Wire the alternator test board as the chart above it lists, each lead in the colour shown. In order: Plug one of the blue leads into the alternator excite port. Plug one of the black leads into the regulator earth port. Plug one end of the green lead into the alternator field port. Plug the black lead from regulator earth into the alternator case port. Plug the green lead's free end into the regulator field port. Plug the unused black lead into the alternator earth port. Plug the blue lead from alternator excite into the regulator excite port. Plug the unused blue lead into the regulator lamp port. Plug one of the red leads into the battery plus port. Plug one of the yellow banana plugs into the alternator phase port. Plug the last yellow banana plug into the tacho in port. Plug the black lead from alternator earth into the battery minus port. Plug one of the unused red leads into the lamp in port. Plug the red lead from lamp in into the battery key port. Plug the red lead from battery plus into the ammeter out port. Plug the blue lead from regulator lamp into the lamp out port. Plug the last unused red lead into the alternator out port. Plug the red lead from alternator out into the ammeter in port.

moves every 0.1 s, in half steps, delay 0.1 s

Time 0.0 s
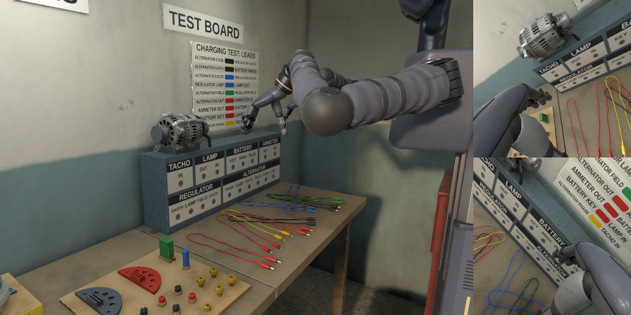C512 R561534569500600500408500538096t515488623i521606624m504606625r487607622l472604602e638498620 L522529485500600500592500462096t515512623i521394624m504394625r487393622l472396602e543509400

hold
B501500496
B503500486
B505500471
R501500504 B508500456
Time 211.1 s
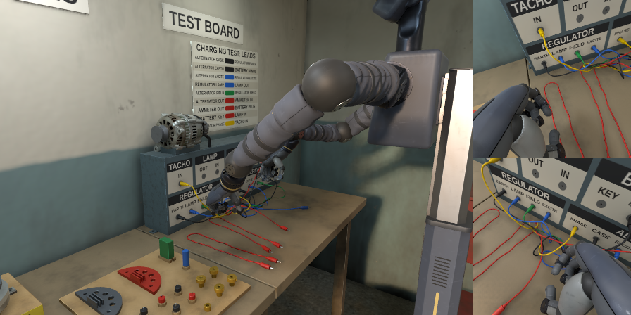C512 R535588538504590457411523539008t517530606i518564607m507543574r490540566l479539559e621545597 L497591468530592524579490440013t517473606i517433608m507457574r490460566l478461560e541496393

R506532459504450509500 L534526472500546507500
R506538457505444511500 L537530469500550507500
R507542454505440514500 L539536468503554508500
R508544453502438513500 L539538468503556508500
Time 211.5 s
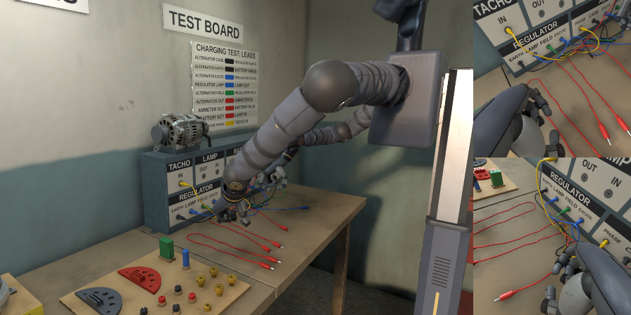C512 R537596529514592464401515502008t517530606i518564607m507543574r490540566l479539559e619545595 L505597461532594514555493416013t517473606i517433608m507457574r490460566l478461560e541498393

R507544454500438514500e475494486 L540540470503556508500
R507544458499440513500 L537542472503556508500
R506542464499444513500 L532540475505552507500
R505538469498452511500 L527536479503544505500
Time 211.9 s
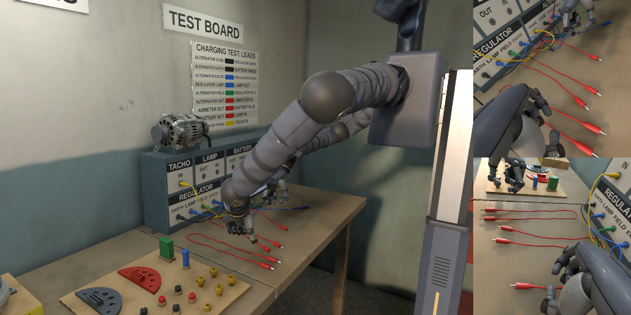C512 R539605520520594471409506459008t517530606i518564607m507543574r490540566l479539559e614544591 L512606455530595504517498401013t517473606i517433608m507457574r490460566l478461560e540505394

R506534477497460509500 L521530485502534503500
R507526483497472507500 L518526490502524503500
R506520488498482504500 L513520494501516502500
R503514493 L508514497501508502500
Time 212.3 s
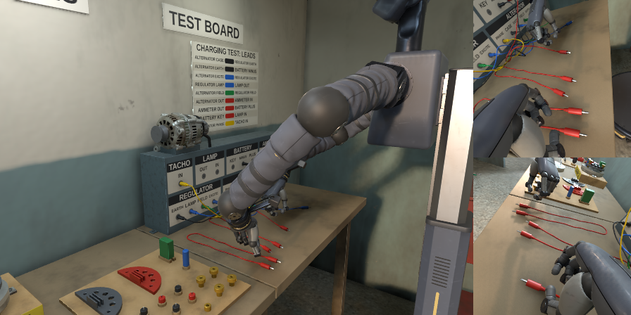C512 R540612515521594475423500437008t517530606i518564607m507543574r490540566l479539559e612547586 L516613451528596499494501400013t517473606i517433608m507457574r490460566l478461560e540510396

R500508497 L502506499
R502504499 L502502499
R502500499500498500500
hold
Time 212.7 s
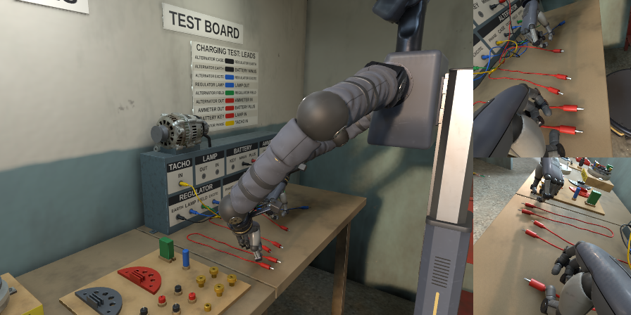C512 R540614514521594475424500435008t517530606i518564607m507543574r490540566l479539559e612548585 L517614451527596499492501400013t517473606i517433608m507457574r490460566l478461560e540510396

hold
R503510500 L503510500497502500500
R504522499 L506520498
R505530497 L509528499
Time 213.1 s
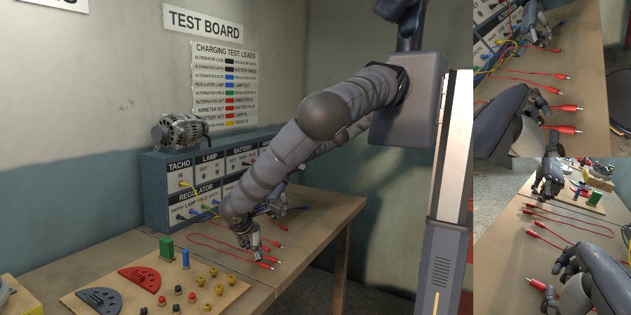C512 R541615514522594475425500434008t517530606i518564607m507543574r490540566l479539559e612549584 L518615451528596498491500400013t517473606i517433608m507457574r490460566l478461560e540512396

R504532495501502502500 L508530497
R505530494 L509530499
R507526495 L509526499
R505518497 L506518498
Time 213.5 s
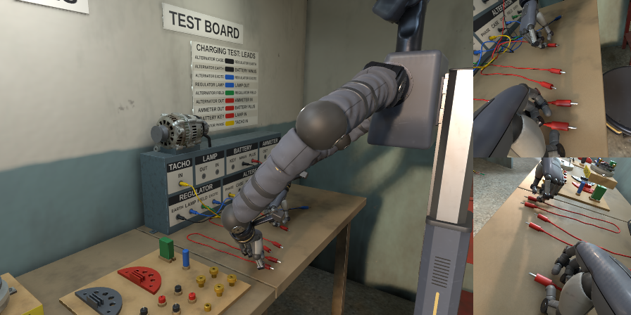C512 R542622513521595475424500435008t517530606i518564607m507543574r490540566l479539559e613551581 L519622450528596498491500400013t517473606i517433608m507457574r490460566l478461560e540516397

R503512498 L504512499
R502506499 L503506500498502501500
L500502500
Rt501500500 L500500500500500500500
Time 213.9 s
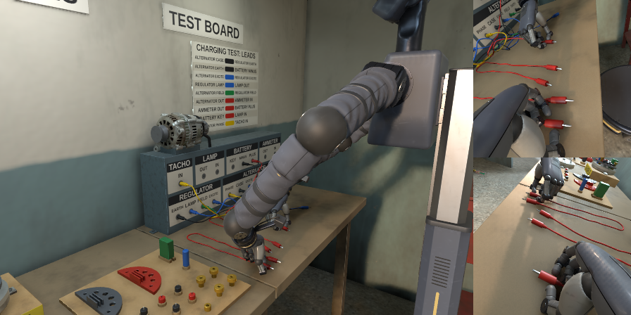C512 R542624513521595475424500435008t517531606i518564607m507543574r490540566l479539559e613552580 L520624450527596497490499400013t517473606i517433608m507457574r490460566l478461560e540518398

Rt501504500i500496500 Lt500496500i500504500
Lt500495500i500505500
Rt500504500i500495500 Li500505500
Ri501495500 Li500505500
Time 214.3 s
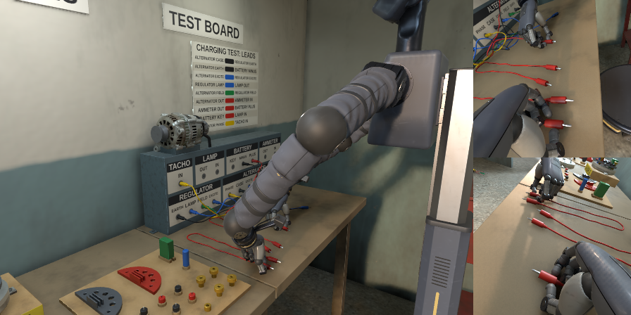C512 R542624513521595475424500435003t518534606i518561608m507543574r490540566l479539559e613552580 L520624450528596497491500400007t517469606i518437608m507457574r490460566l478461560e540518398

Rt500498500i500499500 Li500505500
Rt501508496i502491495m500500499r500500499l500500499 Lt500498500i500503500
Rt502519489i504483488m500500497r500500497l500500497 Lt501492496i502509495m500500499r500500499l501500499
Rt503522486i504481486 Lt503482489i504517488m500500497r500500497l501500497
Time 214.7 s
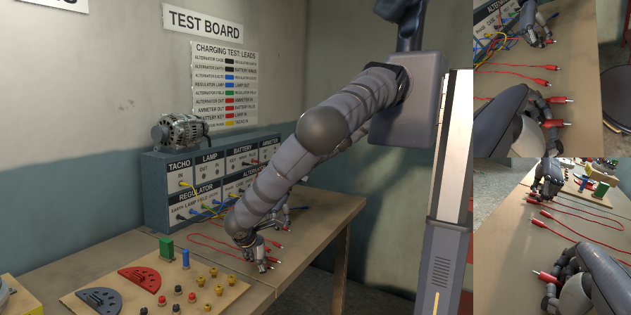C512 R542624513521595475424500435000t518535605i519557607m507543573r490540565l479539558e613552580 L520624450528596497491500400004t517468607i518441608m507457574r490460566l478461560e540518398

Rt502517490i503485490m500500497r500500497l501501497 Lt504475483i506522482
Rt502514493i503486493m500500497r500500497 Lt502478486i504519486m500500497r500500497l501500497
Rt501511495i502489495m500500497l501501498 Lt502481489i504518489m500500497r500500497l501499497
Rm500500497r500500497l500500498 Lt501486492i503515492m500500497
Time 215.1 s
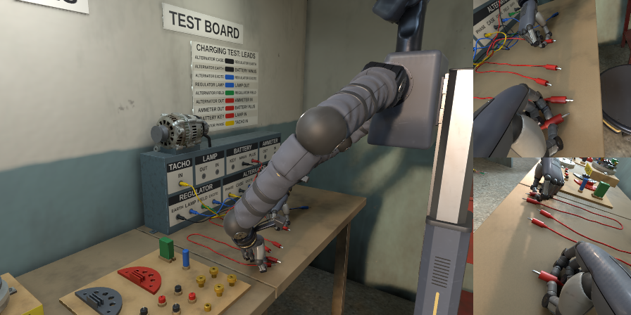C512 R542624513521595475424500435000t518536605i518557607m507543569r490540561l479540555e613552580 L520624450528596497491500400000t519464605i519443606m507457571r490460562l479461556e540518398

Ri502488493m500500497l500500498 Lt500490495i502512495m500500497r500500497l500500498
Rm500500497r500501497l500500498 Lm500500497l500500498
R500498500 Lm500500497r500499497l500500498
R500494500m500501498r500501498l500501498 L500494500
